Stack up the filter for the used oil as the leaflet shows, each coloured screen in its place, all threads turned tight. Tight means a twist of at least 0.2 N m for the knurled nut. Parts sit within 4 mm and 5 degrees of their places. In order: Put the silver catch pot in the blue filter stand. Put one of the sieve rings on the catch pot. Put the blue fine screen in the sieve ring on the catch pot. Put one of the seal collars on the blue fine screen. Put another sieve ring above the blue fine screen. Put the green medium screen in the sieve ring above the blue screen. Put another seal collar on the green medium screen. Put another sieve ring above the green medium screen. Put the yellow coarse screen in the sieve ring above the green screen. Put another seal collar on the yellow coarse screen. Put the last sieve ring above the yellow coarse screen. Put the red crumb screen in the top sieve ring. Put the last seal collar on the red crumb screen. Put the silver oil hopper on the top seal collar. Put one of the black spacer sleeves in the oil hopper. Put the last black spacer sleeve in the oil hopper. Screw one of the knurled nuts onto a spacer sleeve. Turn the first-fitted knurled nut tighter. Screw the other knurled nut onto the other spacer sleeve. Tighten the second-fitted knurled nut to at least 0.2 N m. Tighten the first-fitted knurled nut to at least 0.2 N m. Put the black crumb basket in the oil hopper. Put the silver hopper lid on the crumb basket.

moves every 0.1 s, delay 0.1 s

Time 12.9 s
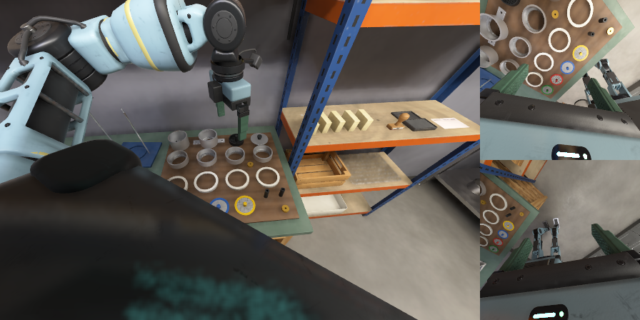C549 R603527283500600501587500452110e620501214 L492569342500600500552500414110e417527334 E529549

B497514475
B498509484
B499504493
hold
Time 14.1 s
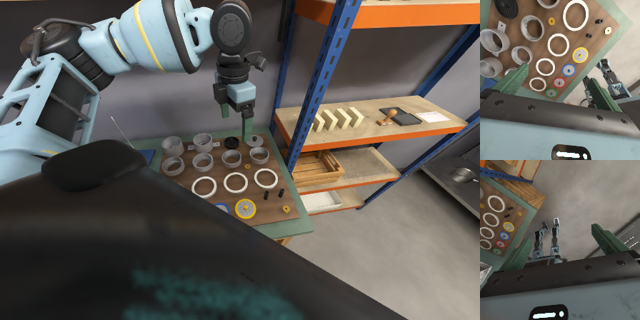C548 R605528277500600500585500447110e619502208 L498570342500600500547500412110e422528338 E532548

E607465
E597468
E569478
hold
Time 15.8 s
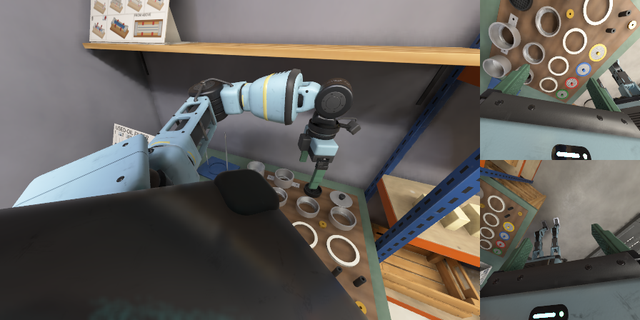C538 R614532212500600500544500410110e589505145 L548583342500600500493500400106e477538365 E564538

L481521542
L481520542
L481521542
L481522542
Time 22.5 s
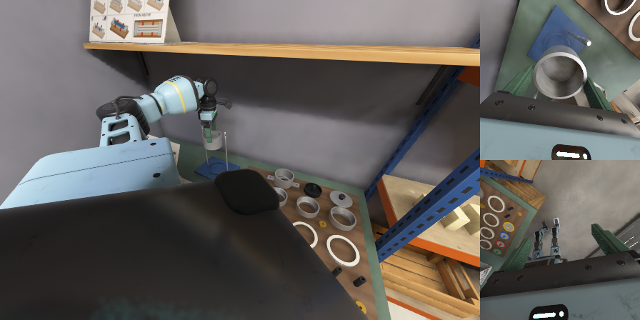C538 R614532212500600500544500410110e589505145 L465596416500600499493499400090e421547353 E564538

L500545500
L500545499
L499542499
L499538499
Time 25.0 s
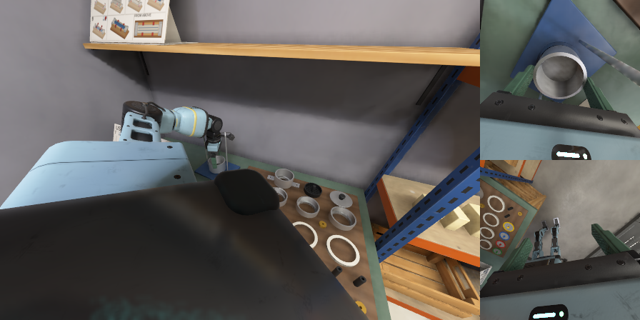C538 R614532212500600500544500410110e589505145 L466634418500600500493500400090e428550357 E564538

hold
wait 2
L500500499500500500517
hold
hold
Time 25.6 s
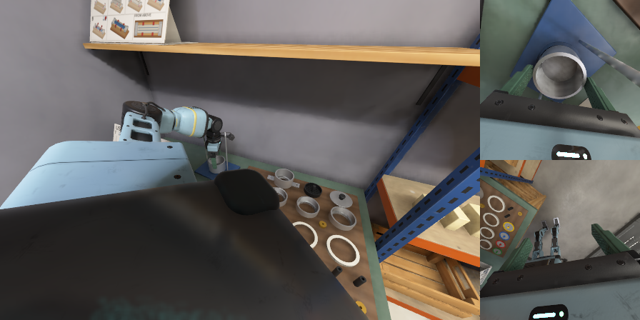C538 R614532212500600500544500410110e589505145 L467634418500600500493500400102e428550357 E564538

hold
hold
L500492500
L500481500
L500467500
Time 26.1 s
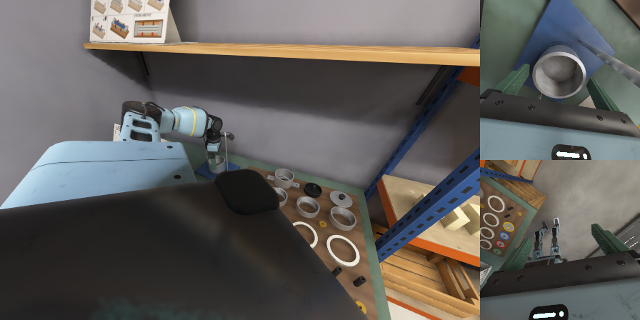C538 R614532212500600500544500410110e589505145 L466632418500600500493500400107e428550357 E564538

L500456500
L500450499
L500448496
L499459484500500501500
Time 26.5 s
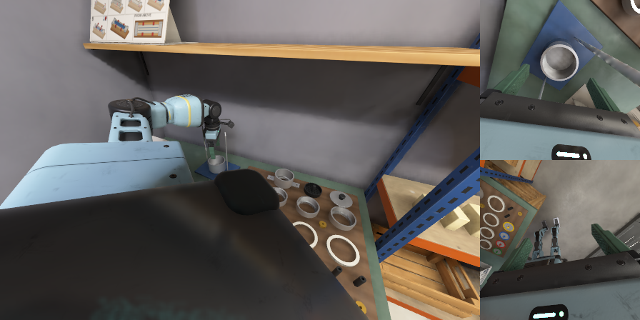C538 R614532212500600500544500410110e589505146 L467614417501600500493500400107e423547355 E564538

L500473468
L502485456500500500500e473497480
L505494449e475499480
L513497448e481498484
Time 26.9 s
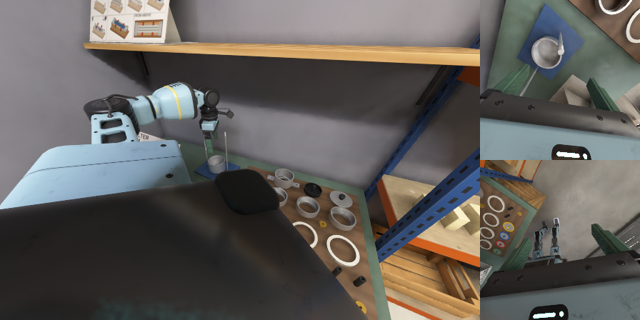C538 R614532212500600500544500410110e589505146 L467601405500600501493501400107e414545348 E564538

L521496451e490498491
L529496455e499500499
L533498458
L539500464
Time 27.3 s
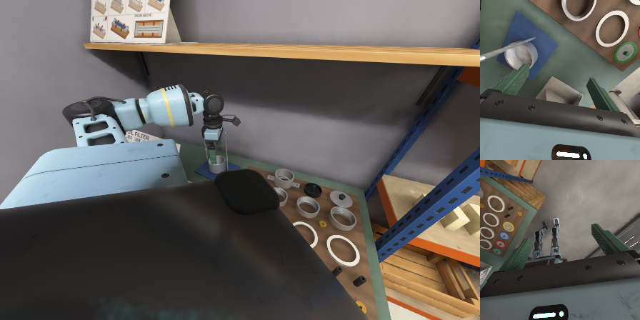C537 R614532212500600500544500410110e589506146 L474599386500600501494501400107e410544344 E564538

L544503470
L548506476
L550508482
L551509484
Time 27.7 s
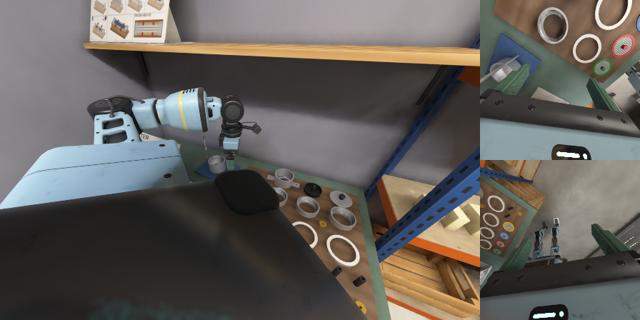C538 R614531212500600500544500410110e589505146 L494599371500600501494501400107e420545352 E564538

L549510485
L549510485
L550509485
L550509486e550508512
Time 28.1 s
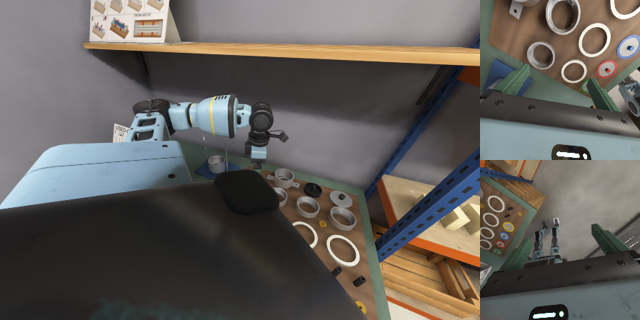C538 R614531212500600500544500410110e589505146 L517604364500600500494500400107e440550362 E564538

L550509486
L550509486
L550510485
L550509485
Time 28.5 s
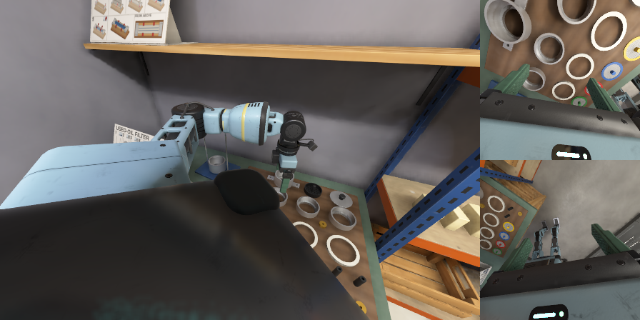C538 R614532212500600500544500410110e589505146 L539608358499600500494500400107e463554366 E564538

L550509486
L550509486e549504491
L550509485
L550509486
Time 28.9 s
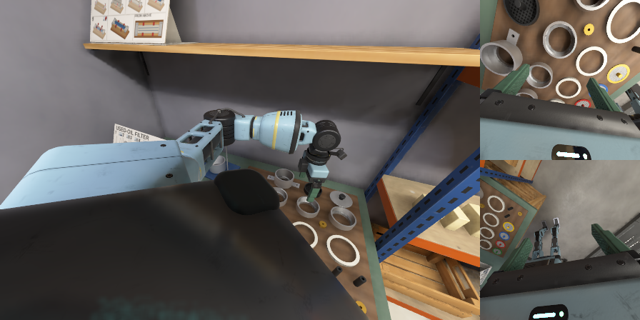C538 R614532212500600500544500410110e589505146 L562612352499600500494500400107e486558364 E564538

L550509486
L550509486
L550510486
L543515488
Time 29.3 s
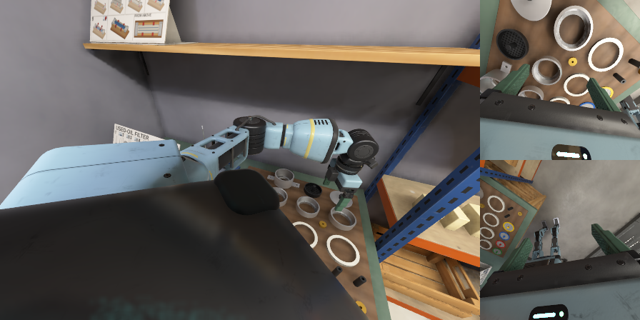C538 R614532212500600500544500410110e589505146 L584616345499600500494500400107e508560355 E564538

L533523491
L519524495
L507519499
L500512502
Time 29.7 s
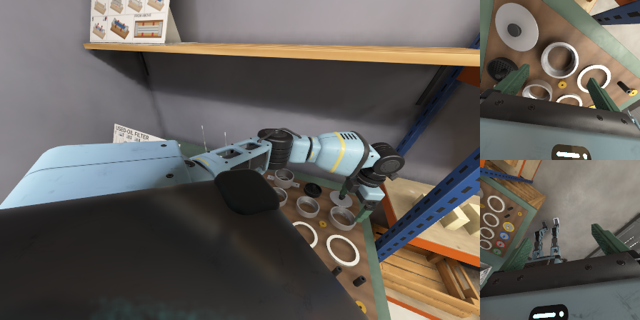C537 R614532212500600500544500410110e589505146 L598625341499600500494500400107e522564343 E564538

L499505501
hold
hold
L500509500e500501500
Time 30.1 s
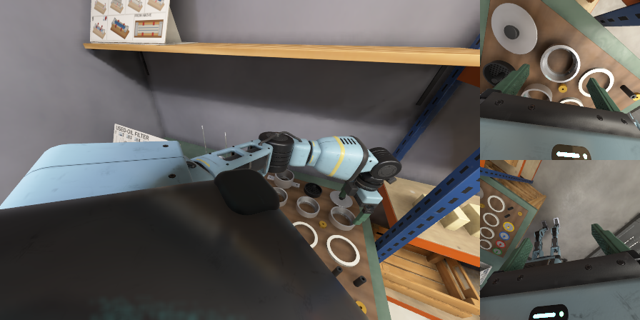C538 R614532212500600500544500410110e589505146 L599628341500600500494500400107e522566343 E564538

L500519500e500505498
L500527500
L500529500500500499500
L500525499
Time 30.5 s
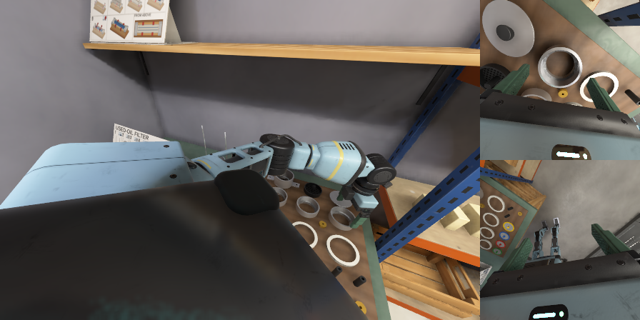C538 R614532212500600500544500410110e589505145 L598633341500600500493500400107e523568342 E564538

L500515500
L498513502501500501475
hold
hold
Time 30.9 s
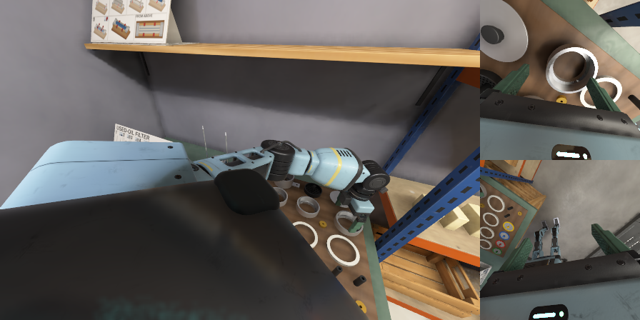C537 R614532212500600501544500410110e589506146 L600640341501600498493498400107e524571341 E564538

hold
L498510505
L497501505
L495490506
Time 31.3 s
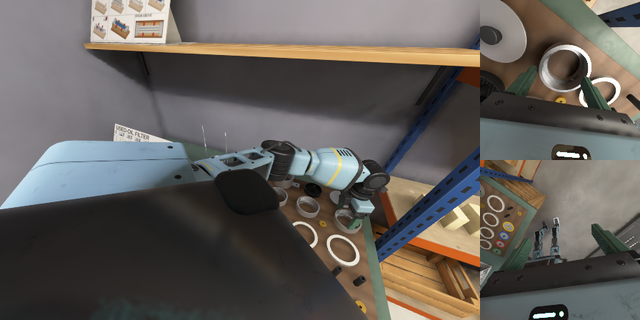C537 R614532212500600500544500410110e589506146 L599640340501600496493496400083e524571341 E564538

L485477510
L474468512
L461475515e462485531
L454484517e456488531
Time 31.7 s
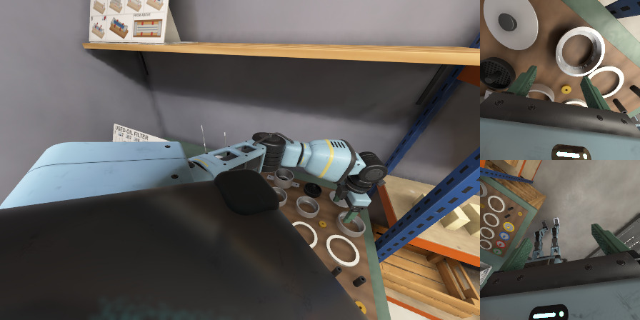C538 R614531212500600500544500410110e588505145 L592631343500600500493500400082e516567348 E564538

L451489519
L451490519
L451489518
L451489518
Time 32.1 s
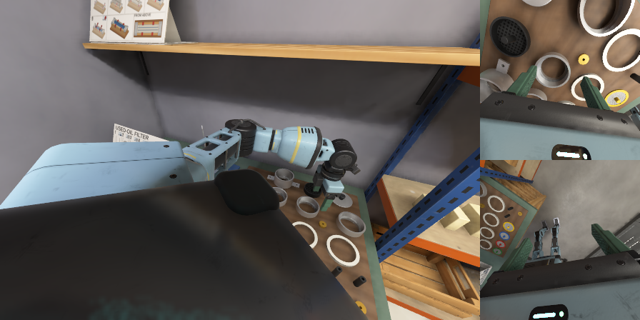C538 R614532212500600500544500410110e589505145 L572625351501600501493501400082e495563360 E564538

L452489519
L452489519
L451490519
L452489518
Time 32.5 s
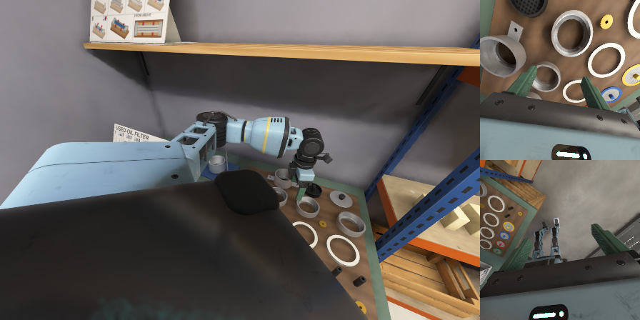C538 R614531212500600500544500410110e589505145 L553621358501600501493501400082e474559366 E564538

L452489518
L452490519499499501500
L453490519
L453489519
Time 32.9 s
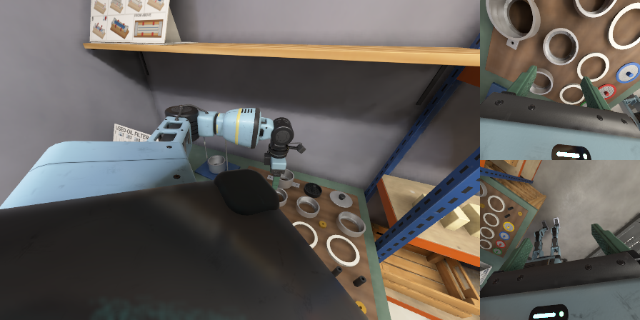C538 R614532212500600500544500410110e589505145 L529615367501600500494500400082e452555365 E564538

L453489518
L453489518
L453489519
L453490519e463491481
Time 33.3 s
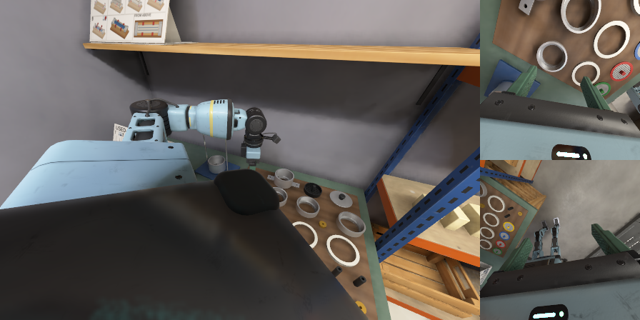C538 R614532212500600500544500410110e589505145 L510611375500600500494500400082e433549359 E564538

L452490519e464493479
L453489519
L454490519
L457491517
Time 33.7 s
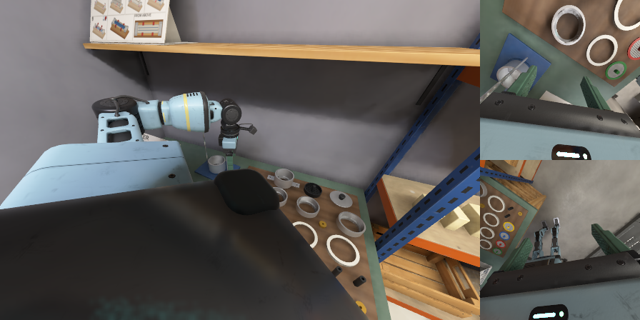C538 R614531212500600500544500410110e589505146 L487605384501600500494500400082e417545350 E564538

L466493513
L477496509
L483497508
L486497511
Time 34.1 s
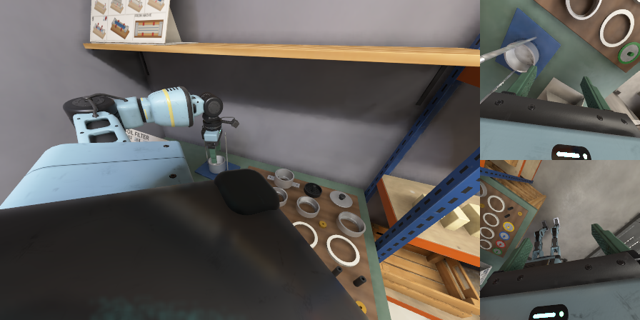C538 R614532212500600500544500410110e589505146 L472602389501600500494500400082e410542344 E564538

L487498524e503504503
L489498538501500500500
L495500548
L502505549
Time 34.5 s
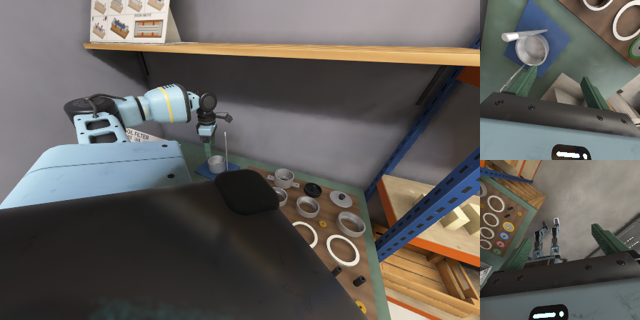C537 R614532212500600500544500410110e589505146 L465601400501600500494500400082e411543345 E564538

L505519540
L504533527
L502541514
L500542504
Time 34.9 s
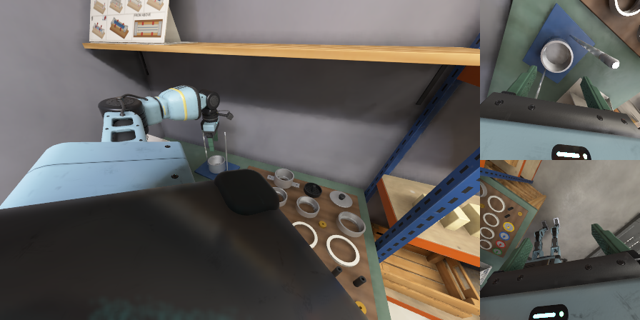C538 R614532212500600500544500410110e588505145 L466607415501600499494499400082e422546354 E564538

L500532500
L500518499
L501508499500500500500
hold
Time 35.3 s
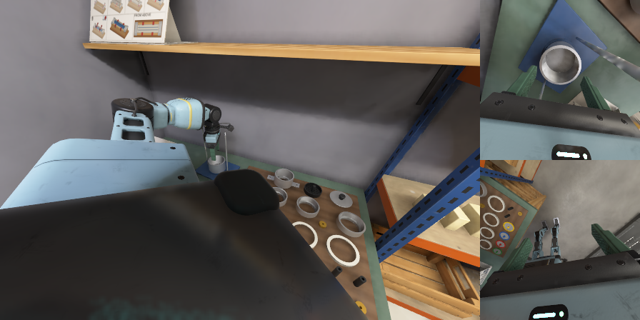C538 R614531212500600500544500410110e589505145 L466622418500600500494500400082e425547355 E564538

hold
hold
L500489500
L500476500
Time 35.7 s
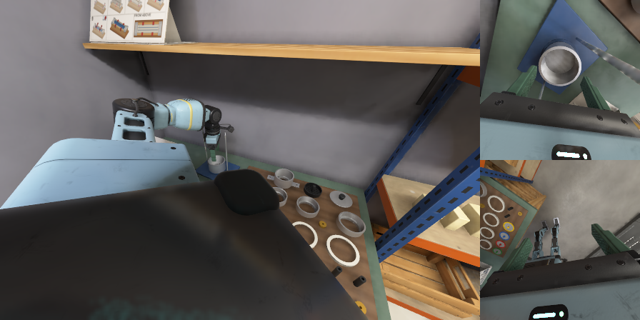C538 R614532212500600500544500410110e589505145 L466623418500600500494500400082e425547356 E564538

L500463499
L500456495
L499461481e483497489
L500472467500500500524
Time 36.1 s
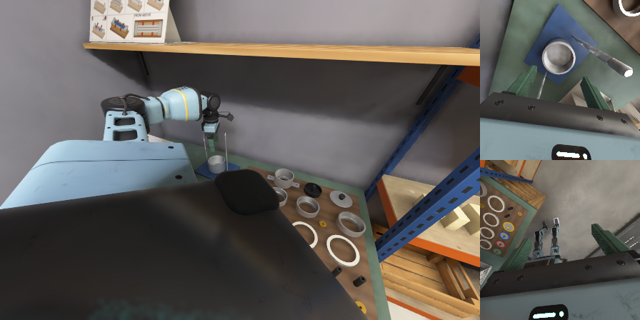C538 R614532212500600500544500410110e589505145 L466606415501600500494500400082e422545354 E564538

L502484456
L506491452
L511492459
L515490471
